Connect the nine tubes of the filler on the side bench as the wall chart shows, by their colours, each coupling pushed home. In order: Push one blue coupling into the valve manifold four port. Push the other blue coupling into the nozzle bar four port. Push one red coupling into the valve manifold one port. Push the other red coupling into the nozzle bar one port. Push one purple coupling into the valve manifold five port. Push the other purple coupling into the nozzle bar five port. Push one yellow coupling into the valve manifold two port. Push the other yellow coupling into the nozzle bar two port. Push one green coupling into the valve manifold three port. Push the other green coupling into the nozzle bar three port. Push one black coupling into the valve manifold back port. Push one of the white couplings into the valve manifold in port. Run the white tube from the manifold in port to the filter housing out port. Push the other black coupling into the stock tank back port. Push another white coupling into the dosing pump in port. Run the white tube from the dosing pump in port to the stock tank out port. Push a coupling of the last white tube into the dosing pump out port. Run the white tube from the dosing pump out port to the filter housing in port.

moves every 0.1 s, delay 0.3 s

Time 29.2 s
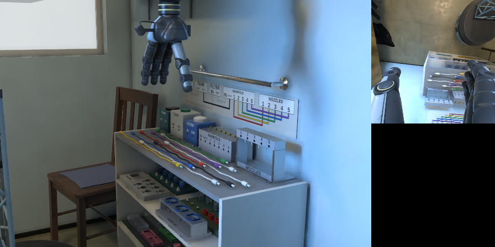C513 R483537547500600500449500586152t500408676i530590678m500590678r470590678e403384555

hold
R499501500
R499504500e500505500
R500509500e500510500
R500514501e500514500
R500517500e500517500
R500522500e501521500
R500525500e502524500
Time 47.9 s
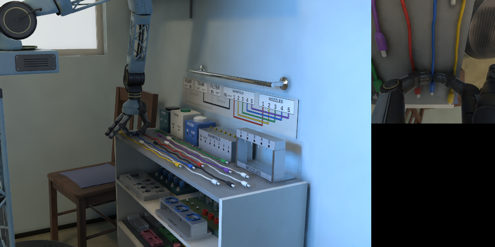C513 R438625751499600500409499458001t500485658i530625656m500510661r470625657e447449707

Rt500515490i500494506m500477484r500493506
Rt500520487i500493506m500471477r500493506
R499493500i500492506m500473479r500492506
R499481500i500492506m500474480r500492506
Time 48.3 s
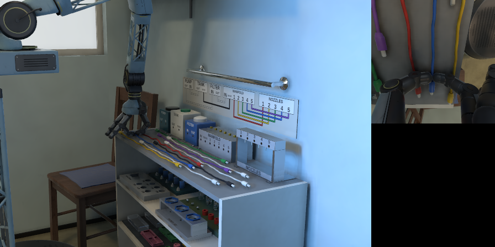C513 R438625751499600500409499458000t500486658i530624658m500508660r470622659e447449707

R500466499500503499500t500515491i500492506m500477484r500492506
R500452499502507497500t500511493i500492505m500482488r500492505
R499445499504511495500t500509495i500492505m500486491r500492505e476447486
R499443498505514493500t500511494i500492505m500483489r500492505e479451476
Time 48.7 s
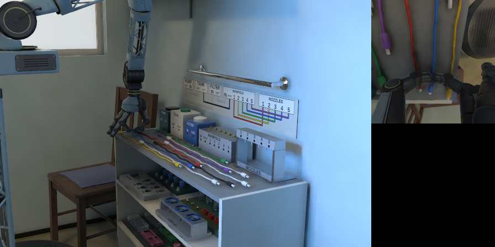C513 R438619751499600500409499459000t500489657i530614666m500506659r470613666e446446705

R500444497506514492500t500513492i500492505m500480486r500492505e485458465
R501445498507513491500t500515491i500493504m500477484r500493504e482460464
R501445499508513490500t500516489i500496502m500475481r500496502e472457473
R500445500510512489500t500518488m500472479e465455478
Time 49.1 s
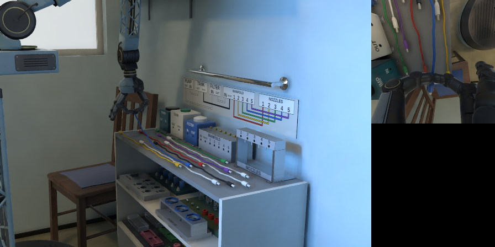C513 R438595751509599506403510476000t500488657i530604672m500506659r470603672e437425698

R501444500511511488500i500498501r500499500e465458476
R503445499512512488500r500499500
R504445500514512488500r500498500
R503445501515512487500i500499500r500497501
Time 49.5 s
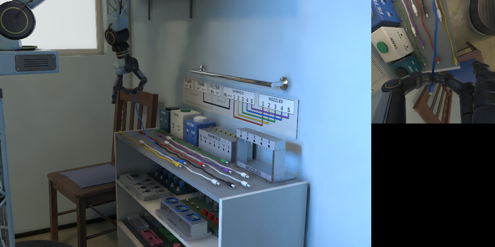C513 R439571750526595516404527496000t500489657i530599675m500506659r470598675e425406686

R503454501513510489500
R503469502510507493500i500499500e488490480
R503480502507505496500i500498501e507502475
R504483501506504497500e520509470
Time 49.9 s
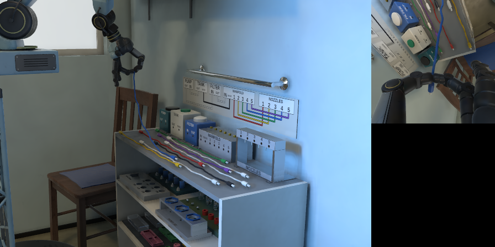C513 R440547751547584527412543520000t500489657i530597676m500506659r470595676e410390674

R503482500506504496500e526514468
R502482501507504496500e528517468
R503481502507505497500e531522466
R503480501508506497500e536530463
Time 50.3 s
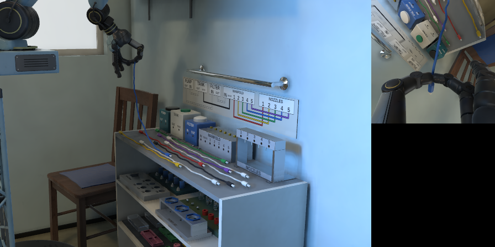C513 R441537751554578532417545532000t500489657i530595676m500506659r470594676e410389663

R504479501509506497500e540537462
R504478501510506497500e541542464
R504478501510506497500e540546469
R504480502510506497500e539550475
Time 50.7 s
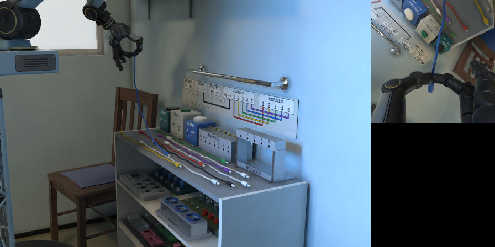C513 R442528751560572535422545543000t500489657i530595677m500506659r470594676e422397649

R504482502510506498500e537552480
R504483502509506498500e535554484
R504483501509506498500e533556489
R504483502510507499500e530556494
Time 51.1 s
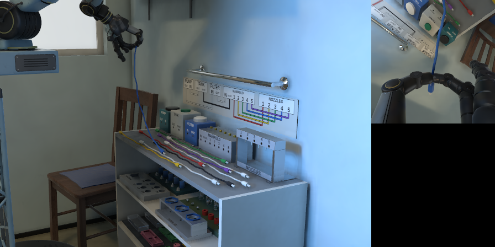C513 R444519752566564539427540556000t500489657i530595677m500506659r470594676e437416634

R505483502510507499500e528558497
R505483502510506499500e525559500
R504483502510506499500e523558503
R504483502511506499500e519558508
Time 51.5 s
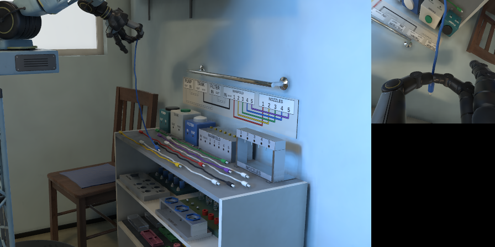C513 R445511753570558541434532567000t500489657i530595677m500506659r470594676e451438628

R505483502512507500500e517559510
R505484502511507500500e514552513
R504488502509505500500e509540512
R503492501506504499500e506527509
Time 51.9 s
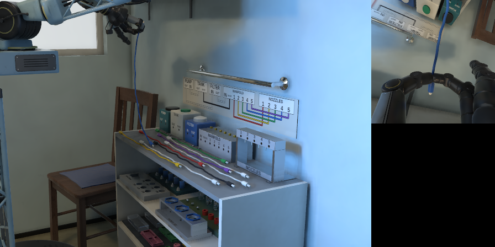C513 R447503753574551544440521577000t500489657i530595677m500506659r470594676e460463628

R502495500504503499500t500517489i500499500m500474481e504517506
Rm500473480e502510505
R500499500t500514491i500498500m500477484r500498501
R500499500t500511493i500495502m500482488r500495502
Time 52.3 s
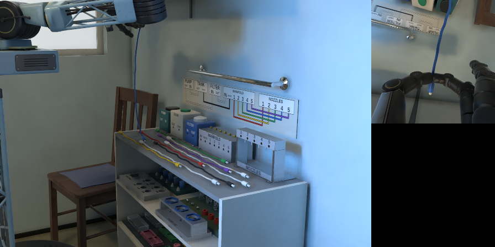C513 R449498754577546545445511583000t500489657i530595677m500506659r470594676e464481632

Rt500508495i500497501m500486492
Ri500500501r500499500
Ri500502499r500502499
Ri500503499r500503499
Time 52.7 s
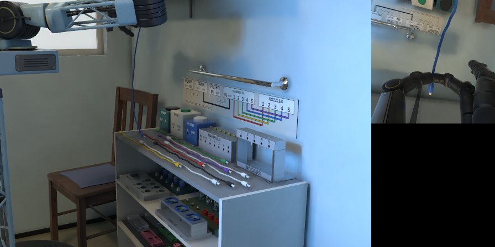C513 R449497754577545544446511583000t500489658i530591678m500506660r470591678e465483633

Rr500503499
hold
hold
hold
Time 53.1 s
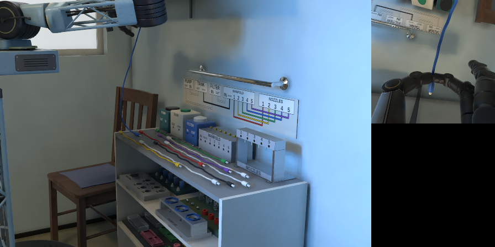C513 R449497754577545544446511583000t500488658i530593677m500506660r470593677e465483633

hold
hold
hold
hold
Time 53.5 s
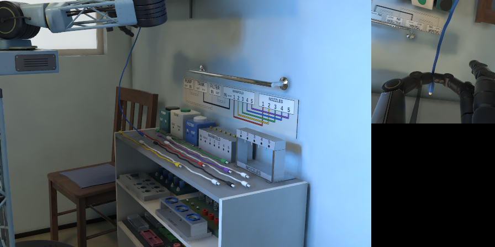C513 R449497754577545544446511583000t500488658i530594677m500506660r470594677e465483633

hold
hold
hold
hold
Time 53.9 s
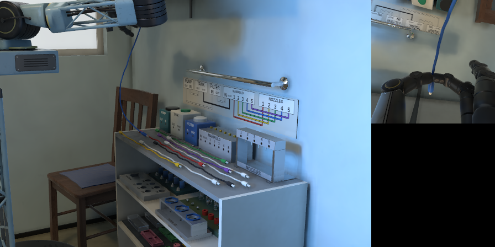C513 R449497754577545544446511583000t500488658i530594677m500506660r470594677e465483633

hold
hold
hold
hold
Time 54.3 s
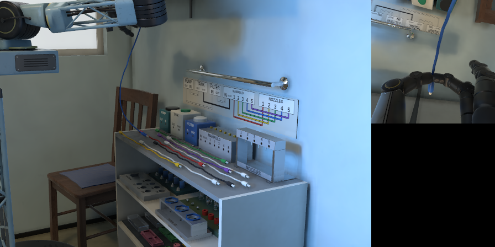C513 R449497754577545544446511583000t500488658i530594677m500506660r470594677e465483633

hold
hold
hold
hold
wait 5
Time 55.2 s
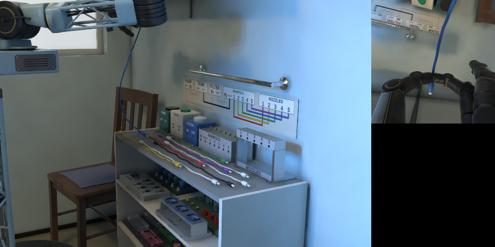C513 R449497754577545544446511583000t500488658i530594677m500506660r470594677e465483633

R507496493501500501500
R516492484502501503500
R524489474501502505500
R529489469501502506500
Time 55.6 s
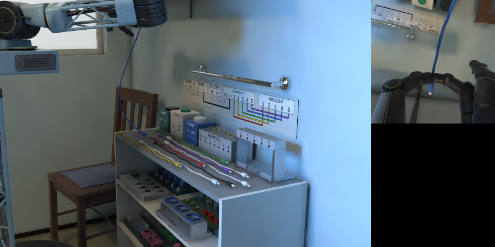C513 R449497754577545544446511583000t500488658i530594677m500506660r470594677e465483633

R530491465500502507500t500510494m500484490
R529495461499502508500t500509495m500485491
R526500460498501508500t500510494m500484490
R523505460496501509500t500512493m500482488
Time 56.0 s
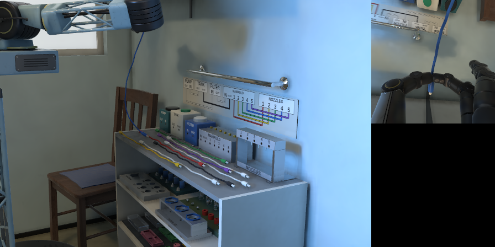C513 R458493744575550543447506585000t500488658i530594677m500506660r470594677e461487617

R521511460494501511500t500513491m500479485
R519516461494501511500t500515490m500476483
R518521462494501512500t500517489m500474481e482517473
R517523463493501512500t500518487m500472478
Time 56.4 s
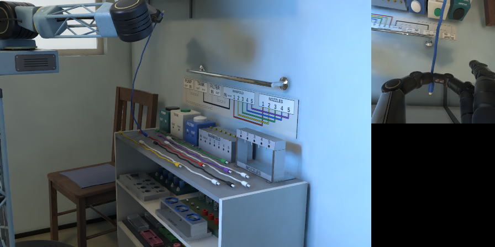C513 R469493726569560540448502586000t500488658i530594677m500506660r470594677e452494596

R517525465493501512500
R516526466493502512500
R516528467494503513500
R515530468495504513500e483495479
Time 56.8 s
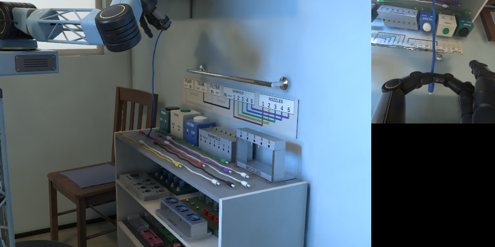C513 R476502709557575534449500586000t500489658i530594677m500506660r470594677e444501583

R514533470496506512500e483493479
R512534471496507512500e488503487
R512536473496507512500
R513536473496506511500
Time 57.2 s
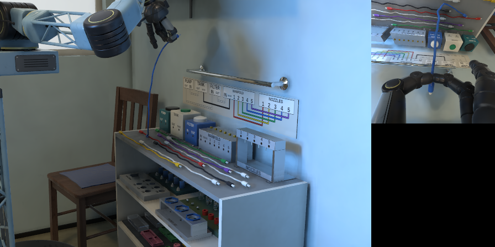C513 R483515695543587525452498588000t500489658i530594677m500506660r470594677e437503574

R512536473496505509500
R512536474496504508500e492515494
R513537474496502508500e493516496
R513537474495501508500e493513495
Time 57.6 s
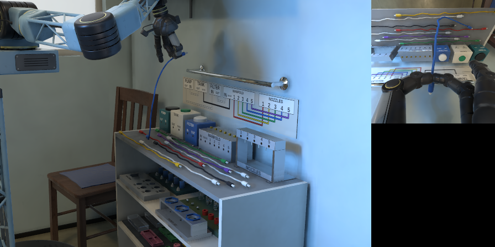C513 R488531682529594517461495592000t500489657i530594677m500506660r470594677e431507568

R513536474495500507500e493506494
R513536474495500506500e493490491
R513537475496500506500e494489492
R513537475496500505500e496502497
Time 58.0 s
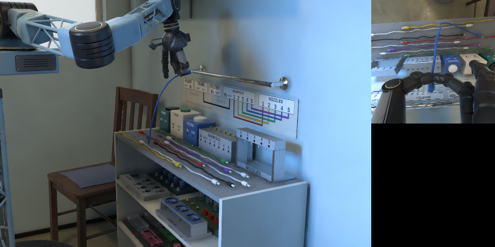C513 R493547670517598511465496594000t500489657i530594677m500506660r470594677e428513566

R512539476497500505500e496513499
R511540478497500504500e496514499
R511540480498499503500e496515500
R513541484498498502500e497518502
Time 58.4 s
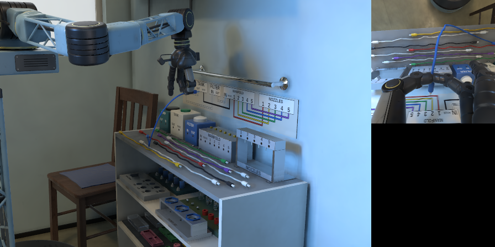C513 R498564659508600505465498594000t500489657i530594677m500506660r470594677e425512563

R515542486498496501500
R516543489498494501500
R517542490499493500500
R518542492499492500500t500518488e504518510
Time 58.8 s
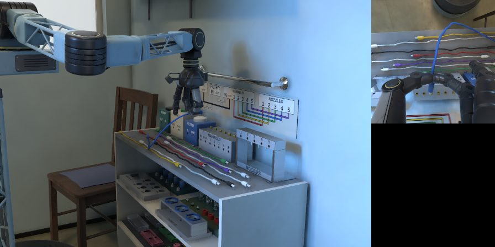C513 R503582649502600502464499593000t500489657i530594677m500506660r470594677e424519564

R520541494499493500500
R521539498500494499500
R519531499500495499500
R514520501500496499500
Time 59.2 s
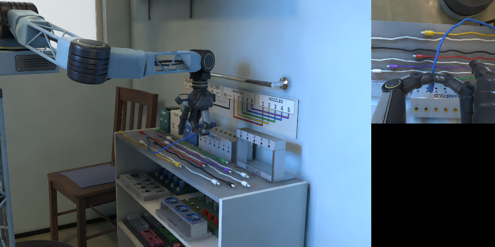C513 R510601645499600500454499589000t500489657i530594677m500506660r470594677e425526567

R507509502
R502502501
Rt500517489m500473480
Rt500514492i500497501m500478485r500497501
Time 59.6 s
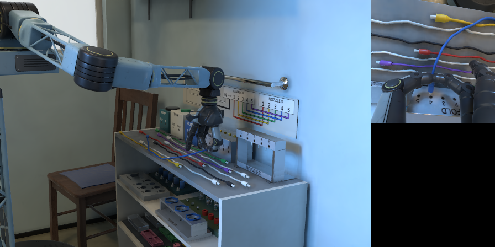C513 R518615644499600500448499585000t500489657i530594677m500506660r470594677e429530573

Rt500510494i500495502m500483489r500494502
Rt500508495i500497501m500486491r500497501
R500499501i500500499r500501500
R502499502i500502499r500503499
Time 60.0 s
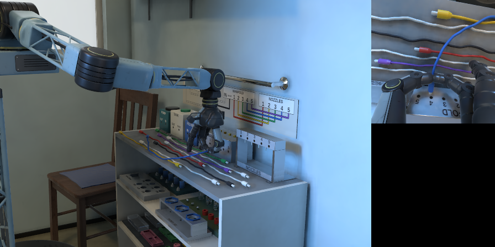C513 R519615644500600500447500585000t500489658i530592677m500506660r470592677e429531573

R503499503t500509495i500503499r500503499
R503499504i500503499
R502499504r500502499
R502499503
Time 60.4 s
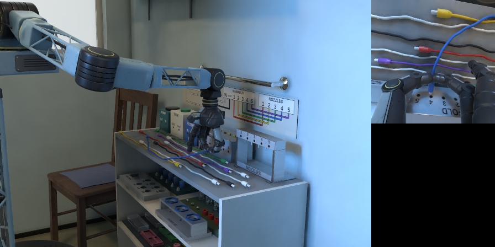C513 R519615644500600500447500585000t500489658i530592677m500507660r470592677e430530573

R502500502
R502501502
R502501501
R502501501
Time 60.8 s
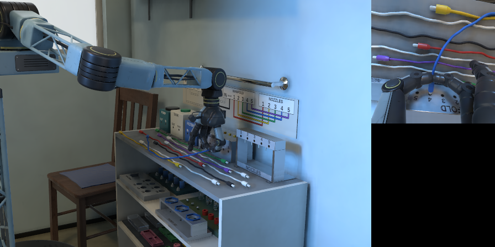C513 R520615646500600500447500585000t500489658i530594676m500507660r470594676e431530575

R502502501e500504502
R501502502
R501502502
R502501502
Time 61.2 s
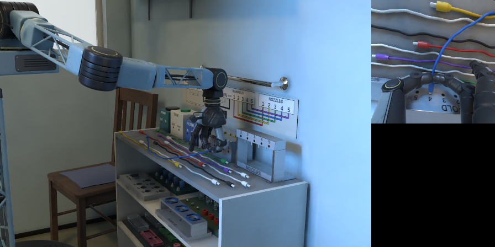C513 R521616646500600500447500585000t500489658i530594676m500507660r470594676e432530576

R503501502
Rt500510494m500484490
R503500501t500511493i500501500m500481488
R503499502t500513491m500479485
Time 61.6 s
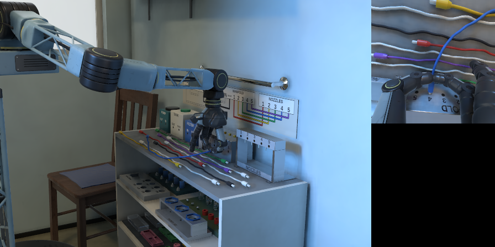C513 R522616647500600500447500585000t500489658i530594676m500507660r470594676e432531577

R504499503t500515490m500476483
R505499503t500517489m500474480
R505499503t500518488m500471478
R505499504
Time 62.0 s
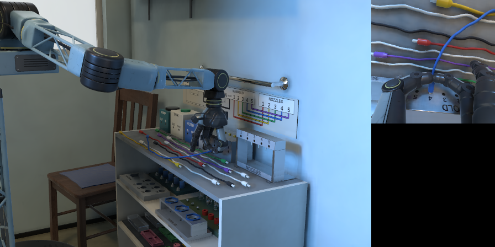C513 R523616647500600500447500585000t500489658i530595676m500507660r470594676e433531577

R506499505
R507499505
R508498506
R507498505
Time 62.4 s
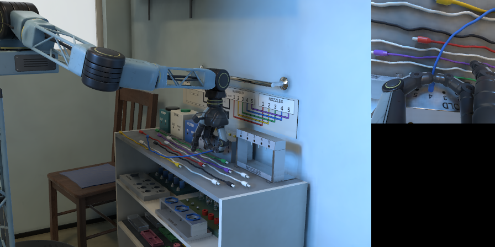C513 R524616648500600500447500585000t500489658i530595676m500507660r470594676e433531578

R508498506
R509498507t500518487
R501501501500500500500
R500500501t500516489m500474481r500501500
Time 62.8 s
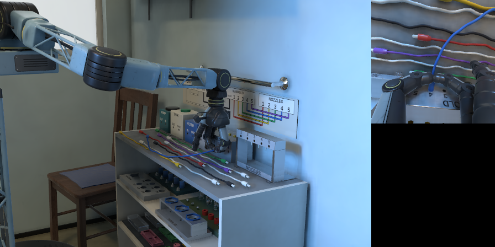C513 R525616648500600500448500585000t500489658i530595676m500507660r470594676e435531579

Ri500501499r500502499
Ri500502499r500502499
Rt500517488m500473480
R502499501m500472479
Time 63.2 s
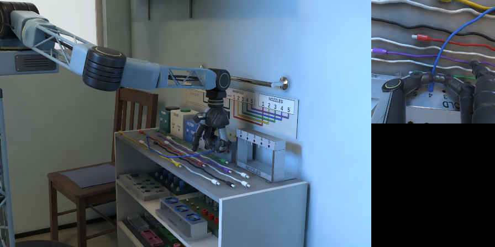C513 R525616648500600500448500585000t500489658i530595676m500506660r470595676e434531579

Rt500518488
R500498501t500518487i500499500m500471478r500499500
R497498500i500498501r500499501
R497499499r500499501
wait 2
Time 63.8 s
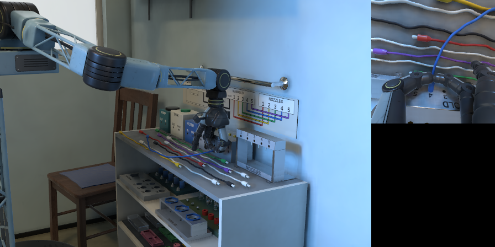C513 R524616648500600500448500585000t500489658i530597675m500506660r470596675e434530579

Rt500517488i500501500m500472479
Rt500510492i500510495m500483487r500510495
Rt500498498i500518489m500500496r500519489
Rt500492501i500526482m500511500r500527482
Rt500491501i500521485m500512501r500519486
